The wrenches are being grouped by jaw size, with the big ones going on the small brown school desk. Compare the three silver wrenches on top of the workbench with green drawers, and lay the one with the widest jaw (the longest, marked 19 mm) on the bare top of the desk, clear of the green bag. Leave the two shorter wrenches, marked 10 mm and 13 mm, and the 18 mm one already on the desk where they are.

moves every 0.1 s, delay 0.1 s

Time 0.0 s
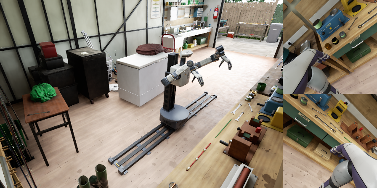C529 R644686645500600500570500429096t515488623i521606624m504606625r487607622l472604602e566692671 L738666708500600500430500571096t515512623i521394624m504394625r487393622l472396602e742662793

hold
Rm500498500
Ri498500500m500481499r500489501l500498501
Ri496500500m500456485r500458494l502476507
Ri495500500m502445462r502437467l506446496
Rm502460457r503450448l507440468
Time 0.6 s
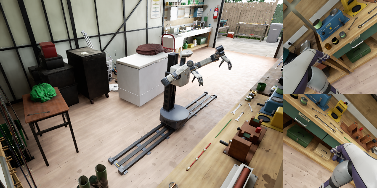C529 R644686645500600500570500429086t515488623i518605624m504571617r487576620l473588608e566692671 L738666708500600500430500571096t515512623i521394624m504394625r487393622l472396602e742662793

Ri498500500m502483470l505462455
Rl501489465
Rm500499494l500500486
Rm500500495r500501495l500501494
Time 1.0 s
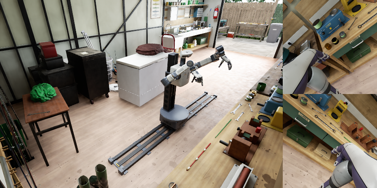C529 R644686645500600500570500429072t515488623i515605624m506543579r490539571l478538564e566692671 L738666708500600500430500571096t515512623i521394624m504394625r487393622l472396602e742662793

B500499503
B500496511
B500492523
B500488535
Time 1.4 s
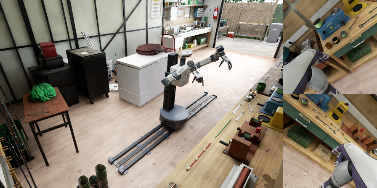C529 R647686645500600500572500430072t515488623i515605624m506544574r490540566l479539560e567692670 L739666710500600500428500570096t515512623i521394624m504394625r487393622l472396602e742662794

B499484545
B499480555
B498477563
B496475569
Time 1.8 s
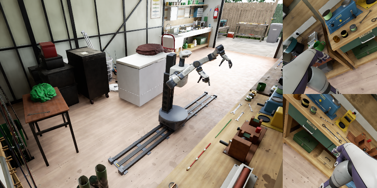C529 R664686644500600500581500441072t515488623i515606624m506544574r490540566l479539560e580692658 L746666722500600500419500559096t515512623i521394624m504394625r487393622l472396602e737662804

B495473574
B494472577
B491472580
B489473579
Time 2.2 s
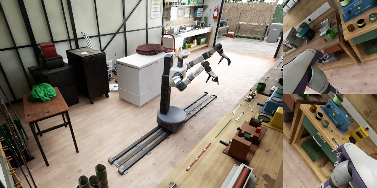C529 R688686648500600500592500461072t515488623i515606624m506544574r490540566l479539560e602692644 L750666742500600500408500539096t515512623i521394624m504394625r487393622l472396602e724662820

B489474576
B488476573
B487479569
B488482561
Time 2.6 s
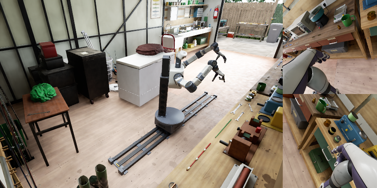C529 R708686660500600500598500483072t515488623i515606624m506544574r490540566l479539560e626692637 L748666766500600500402500517096t515512623i521394624m504394625r487393622l472396602e704662836

B489485552
B491488543
B493492532
B495495521
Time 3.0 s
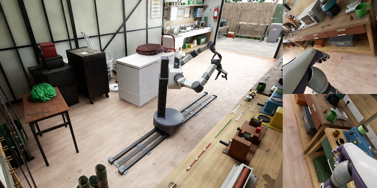C529 R719686671500600500600500497072t515488623i515606624m506544574r490540566l479539560e643692636 L742666782500600500400500503096t515512623i521394624m504394625r487393622l472396602e688662845

B498498510
hold
hold
hold
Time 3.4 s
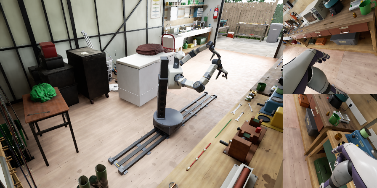C529 R720686674500600500600500500072t515488623i515606624m506544574r490540566l479539560e647692637 L741666785500600500400500500096t515512623i521394624m504394625r487393622l472396602e683662848

hold
R500501494500501500500t500503501i500497501
R501502486500503500500t500512501i500489501
R503504471500507500500i500489501
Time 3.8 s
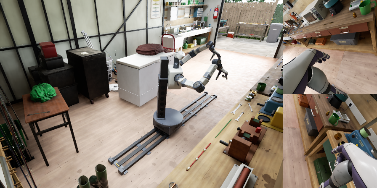C529 R720686673500600500600500499069t515489624i515603624m506544574r490540566l479539560e647692636 L741666785500600500400500500096t515512623i521394624m504394625r487393622l472396602e684662847

R504506459500510499500t500511500i500487497
R505508452500511499500t500509495i500487488
R505508451499511499500t500511489i500486483
R505509451499512500500t501512483i501490486
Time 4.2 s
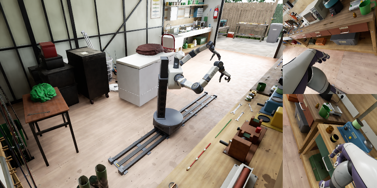C529 R722688657501600500599499487043t515506622i516583617m506544574r490540566l479539560e643695634 L741666785500600500400500500096t515512623i521394624m504394625r487393622l472396602e684662847

R505510451499512500500t500510487i501490494
R505511452500512500500t501512493i501497499
R505511452500511499500i501495500
R505513452499511499500t500504498i501493498m500500499r500500499l500501499
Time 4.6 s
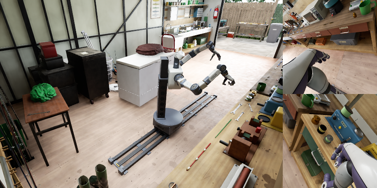C529 R724692638501600500596499471023t516520607i517573608m506544574r490540566l479539560e640698633 L741666785500600500400500500096t515512623i521394624m504394625r487393622l472396602e684662847

R505514453499511499500t500499499i500497500m501500500
R505515454499512499500t500500499m501500500
R504516454499512499500m500500501l501500501
R504519454499512500500t500505499i501494498m499500499r500500499l501500499
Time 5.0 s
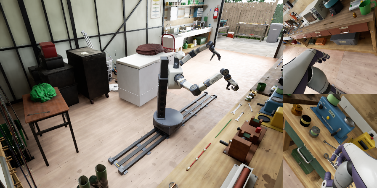C529 R726698620502600499590498457019t517522606i517569608m507544574r490540566l478540559e638700632 L741666785500600500400500500096t515512623i521394624m504394625r487393622l472396602e684662847

R504521455500511500500t500501501i500501500m499500500r500500501l500499500
R505524457500511499500t500500501r500500501e500500499
R505527459499512499500i499503501l500500501
R504530462499512499500
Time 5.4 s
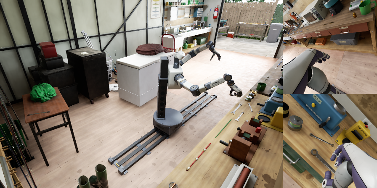C529 R728706602502600499583498444018t517524607i517570608m506543574r490540566l478539559e638701632 L741666785500600500400500500096t515512623i521394624m504394625r487393622l472396602e684662847

R503534466499511499500
R502532474499510499500
R502528482499508499500
R501520490499506500500
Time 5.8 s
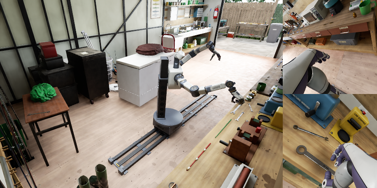C529 R729718590503600498574497432018t517524607i517570608m506543574r490540566l479539560e638703632 L741666785500600500400500500096t515512623i521394624m504394625r487393622l472396602e684662848

R500513495500503500500
R500507498
hold
hold
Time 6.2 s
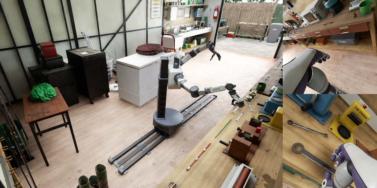C529 R729723588502600498571497430018t517524607i517570608m506543574r490540566l479539560e637704632 L741666785500600500400500500096t515512623i521394624m504394625r487393622l472396602e684662848

hold
R500500501500501500500
R500502500
R500505500500501500500
R500506500
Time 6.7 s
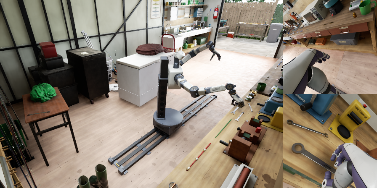C529 R729724588502600498570497429018t517524607i517570608m506543574r490540566l479539560e637704632 L741666785500600500400500500096t515512623i521394624m504394625r487393622l472396602e684662848

R501506500499501500500
R501505500
R500505500500501500500
R499506500
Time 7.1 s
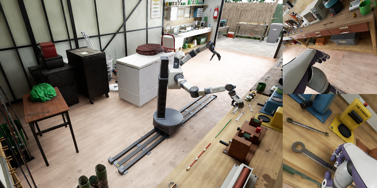C529 R730726588502600497569496428018t517524607i517570608m506543574r490540566l479539560e636705631 L741666785500600500400500500096t515512623i521394624m504394625r487393622l472396602e684662848

R500507500
R500507500
R500506500
R500506500
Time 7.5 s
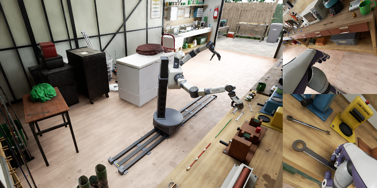C529 R729729588502600497569496428018t517524607i517570608m506543574r490540566l479539560e636705631 L741666785500600500400500500096t515512623i521394624m504394625r487393622l472396602e684662848

R500506500
R500508500
R500510499
R501501499t501499501
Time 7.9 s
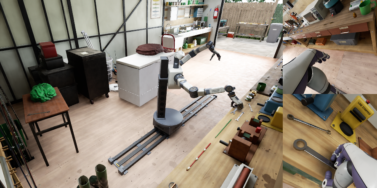C529 R729729588503600497569496428017t516525605i517570607m506543574r490540566l479539560e635706631 L741666785500600500400500500096t515512623i521394624m504394625r487393622l472396602e684662848

hold
Rt501498502
hold
Rt501499501
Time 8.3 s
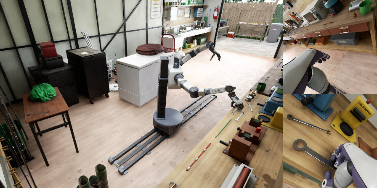C529 R730729588503600497569496428018t517524606i517570608m506544574r490540566l479539560e636706631 L741666785500600500400500500096t515512623i521394624m504394625r487393622l472396602e684662848

Rt501498501
Rt501504501i501495500
Rt501504500
Ri501495500
R500502499t501503500i500499500
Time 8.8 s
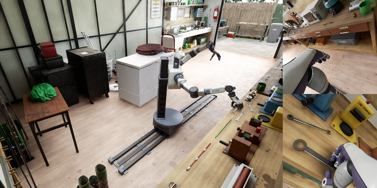C529 R730729588503600497569496428013t517527606i518566608m506543574r490540566l479539560e636706631 L741666785500600500400500500096t515512623i521394624m504394625r487393622l472396602e684662848

Rt500502500
Rt500502501
Rt500503500
R500502499t500503500i500501500
R500503499t500503500
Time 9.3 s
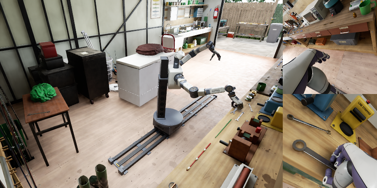C529 R730729588503600497569496428009t517531606i518566608m506543574r490540566l479539560e636706631 L741666785500600500400500500096t515512623i521394624m504394625r487393622l472396602e684662848

Rt500503500
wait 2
R500503499t500498501
Rt500501499i500496499m500500499r500500499l500500499
Rt501505497i501492497m501500497r500500497l500500497
Rt501509496i502489495l501500497
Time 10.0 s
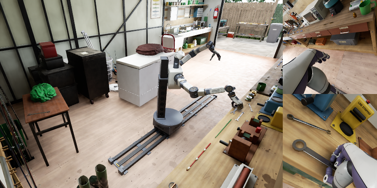C529 R729729588503600497569496428006t518534605i518565607m506543574r490540566l479539560e635706631 L741666785500600500400500500096t515512623i521394624m504394625r487393622l472396602e684662848

Ri501492497m500500497r500500497
Ri501491497m500500497r500500497l501501498
Rt501508497m500500497r500500497l500500498
Rt501509496i502490496m500500497r500500497l500500498
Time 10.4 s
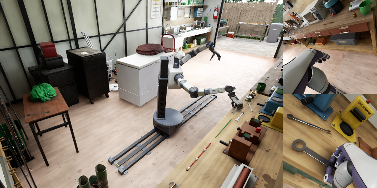C529 R729730588503600497569496428003t518535605i518563607m506544570r490540562l479540556e635706631 L741666785500600500400500500096t515512623i521394624m504394625r487393622l472396602e684662848

Rm500500497r500500497l500500498
R500500499
R500498500m500500497r500501497l500501498
R500495500
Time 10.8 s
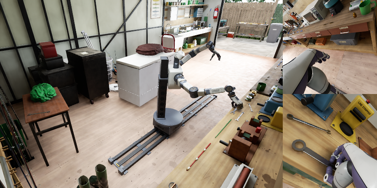C529 R729729588503600497569496428003t518535605i518563607m506544566r490540559l479540554e635706631 L741666785500600500400500500096t515512623i521394624m504394625r487393622l472396602e684662848

R500491500
R500486500t501510495i502490495m500501498r499501499l500501499
R500476501
R499467502
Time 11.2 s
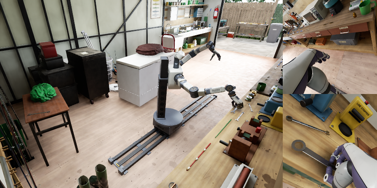C529 R729727588502600497569496428003t518535606i519562607m506544564r490541557l478541552e636705631 L741666785500600500400500500096t515512623i521394624m504394625r487393622l472396602e684662848

R498460504m500501500r500502499
R496460505
R496468507
R495479507
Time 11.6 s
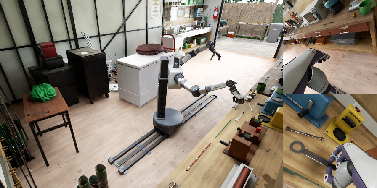C529 R729713589503600497569496428004t518535606i519562608m506545563r490543556l478542551e640702633 L741666785500600500400500500096t515512623i521394624m504394625r487393622l472396602e684662848

R497490505
R498496502
hold
hold
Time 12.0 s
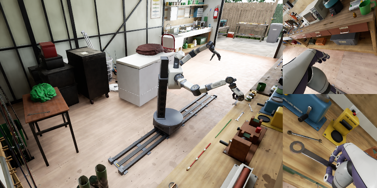C529 R727708591503600497569496428004t518535606i519562608m506545563r490543556l478542551e640700633 L741666785500600500400500500096t515512623i521394624m504394625r487393622l472396602e684662848

hold
B500500498
B499499494
B498497489
B496496484
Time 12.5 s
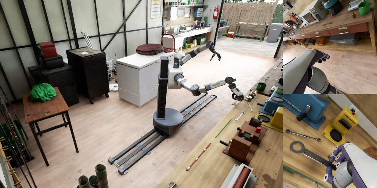C529 R725708589502600497568496427004t518535606i519562608m506545563r490543556l478542551e639700632 L741666783500600500400500501096t515512623i521394624m504394625r487393622l472396602e684662847

B495496479
B494494475
B493492470
B492491465
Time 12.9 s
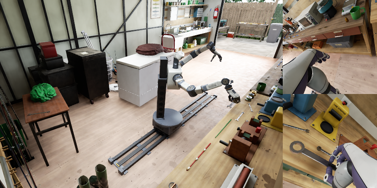C529 R711708579502600497563496423004t518535606i519562608m506545563r490543556l478542551e629700628 L739666772500600500400500508096t515512623i521394624m504394625r487393622l472396602e686662840

B491489461
B490487456
B488485452
B487482449
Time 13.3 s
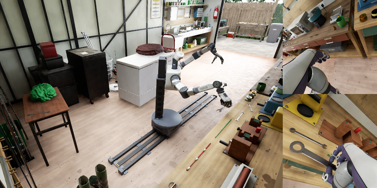C529 R682708562502600497554496416004t518535606i519562608m506545563r490543556l478542551e608700621 L734666749500600500402500520096t515512623i521394624m504394625r487393622l472396602e690662825

B486478445
Rt502511494i500490495 B486475441
B485472437
B484469434
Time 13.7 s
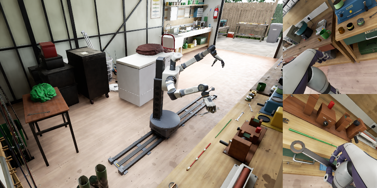C529 R639708541501600497539496408004t518535606i518562608m506545563r490543556l478542551e577700613 L722666717500600500407500536096t515512623i521394624m504394625r487393622l472396602e691662800

B485464430
B486459427
B487456426
B488452423
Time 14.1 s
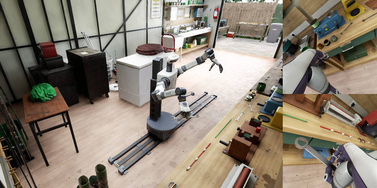C529 R581708522501600496518496402004t519535606i518562608m506545563r490543556l478542551e536700606 L699666677500600500416500555096t515512623i521394624m504394625r487393622l472396602e686662766

B490449420
B493445419
B497442417
B500440416
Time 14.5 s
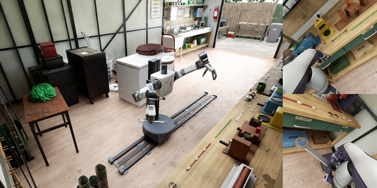C529 R511708511500600496494496400004t519535606i518562608m506545563r490543556l478542551e489700603 L663666633500600500432500573096t515512623i521394624m504394625r487393622l472396602e672662723

B503438414
B508437414
B513436412
B517436411
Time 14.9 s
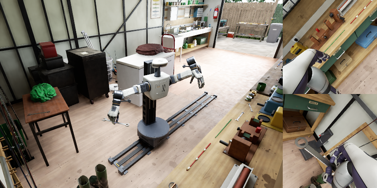C529 R438708510499600496469496405004t519535606i518562608m506545563r490543556l478542551e440700606 L616666590500600500453500588096t515512623i521394624m504394625r487393622l472396602e648662676

B521437412
B525438412
B528442413
B532445413
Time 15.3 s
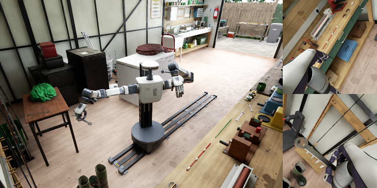C529 R369708522498600497445496416004t519535606i518562608m506545563r490543556l478542551e396700615 L562666552500600500477500597096t515512623i521394624m504394625r487393622l472396602e615662628

R501499500 B534449415
B536451415
B538456416
Rt499511494 B539461419
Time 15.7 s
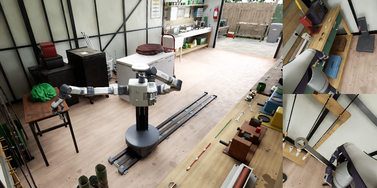C529 R313708546497600497426496433004t519535606i518562608m506545563r490543556l478542551e361700630 L507666526500600500503500600096t515512623i521394624m504394625r487393622l472396602e576662587

B539465420
B539470422
B537474424
B535478428
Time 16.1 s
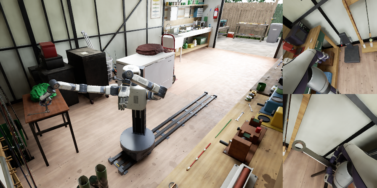C529 R274708577497600498412496452004t517535606i518562608m506545563r490543556l478542551e339700648 L457666512500600500526500596096t515512623i521394624m504394625r487393622l472396602e538662554

B534482431
B532485433
B529488437
B526491441
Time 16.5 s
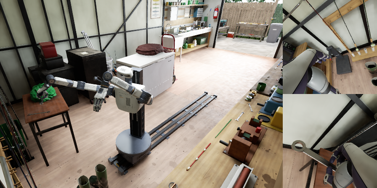C529 R251708610497600499404496472004t517535606i518562608m506545563r490543556l478542551e329700666 L417666509500600500546500589096t515512623i521394624m504394625r487393622l472396602e503662533

B523493445
B521494448
B519496452
B517498456
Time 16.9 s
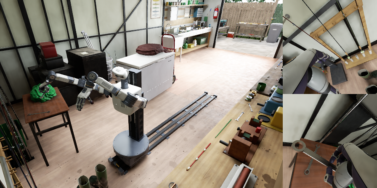C529 R242708639496600499401496487004t517535606i518562608m506545563r490543556l478542551e327700682 L389666512500600500560500580096t515512623i521394624m504394625r487393622l472396602e476662522

B514498460
B511498466
B510499469
B508500474
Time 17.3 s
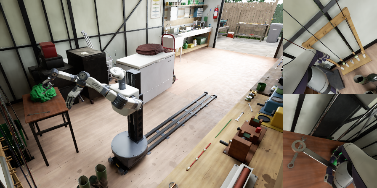C529 R239708660496600500400496499004t517535606i518562608m506545563r490543556l478542551e329700694 L371666517500600500568500573096t515512623i521394624m504394625r487393622l472396602e458662517

B506500479
B505500484
B503500488
B502500493
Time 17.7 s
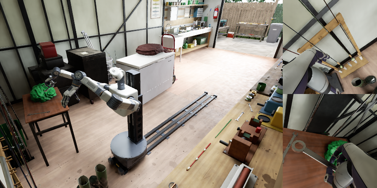C529 R240708671496600500400496505004t517535606i518562608m506545563r490543556l478542551e332700700 L363666521500600500573500569096t515512623i521394624m504394625r487393622l472396602e448662515

hold
hold
hold
hold
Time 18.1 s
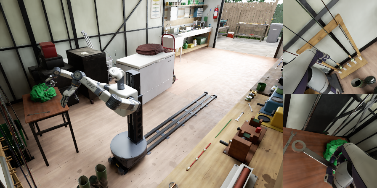C529 R240708673496600500400496506004t517535606i518562608m506545563r490543556l478542551e332700701 L362666521500600500573500568096t515512623i521394624m504394625r487393622l472396602e447662514

R497505500500502500500
R493513498500504500500
R486527497500507500500
R481538496500510500500
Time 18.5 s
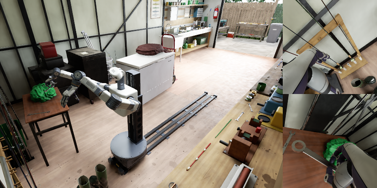C529 R238711672496600500400496509004t517535606i518562608m506545563r490543556l478542551e332701701 L362666521500600500573500568096t515512623i521394624m504394625r487393622l472396602e447662514

R479546496500512500500
R480548496500513500500
R483549497500513500500
R486549497500512501500
